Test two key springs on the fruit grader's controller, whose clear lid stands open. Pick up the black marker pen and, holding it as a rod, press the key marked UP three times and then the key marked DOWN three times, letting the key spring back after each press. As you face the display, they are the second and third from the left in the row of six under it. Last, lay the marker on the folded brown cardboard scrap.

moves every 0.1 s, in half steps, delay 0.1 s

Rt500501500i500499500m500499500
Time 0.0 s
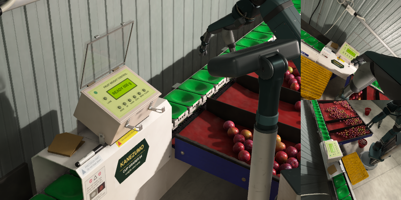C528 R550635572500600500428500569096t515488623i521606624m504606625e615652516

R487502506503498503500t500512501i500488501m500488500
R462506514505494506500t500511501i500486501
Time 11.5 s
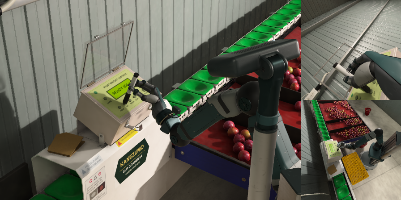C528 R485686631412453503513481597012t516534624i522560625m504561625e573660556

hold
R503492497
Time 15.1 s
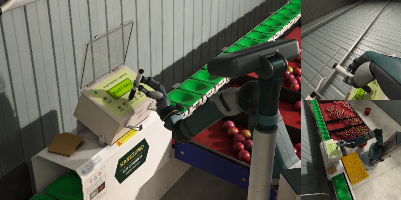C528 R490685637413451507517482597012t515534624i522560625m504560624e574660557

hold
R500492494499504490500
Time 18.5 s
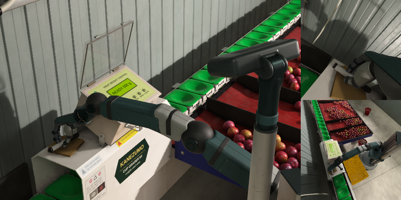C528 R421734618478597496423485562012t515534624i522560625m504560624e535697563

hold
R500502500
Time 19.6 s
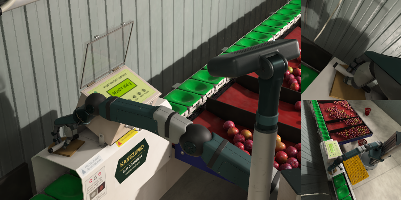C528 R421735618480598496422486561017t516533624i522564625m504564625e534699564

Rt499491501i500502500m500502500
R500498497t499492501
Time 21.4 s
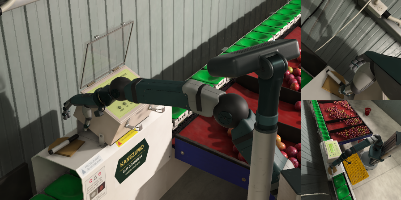C528 R437708610468594513419466549063t515508625i521585625m504586625e557667552

hold
hold
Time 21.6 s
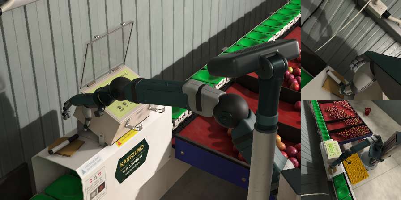C528 R437708610468594513419466549063t515508625i521585625m504586625e557667552

hold
hold
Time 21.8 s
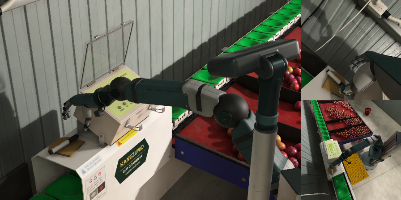C528 R437708610468594513419466549063t515508625i521585625m504586625e557667552

hold
hold
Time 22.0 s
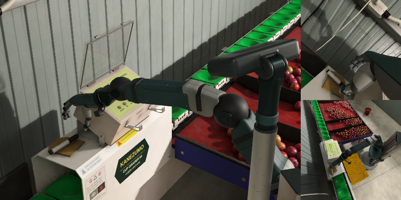C528 R437708610468594513419466549063t515508625i521585625m504586625e557667552

done
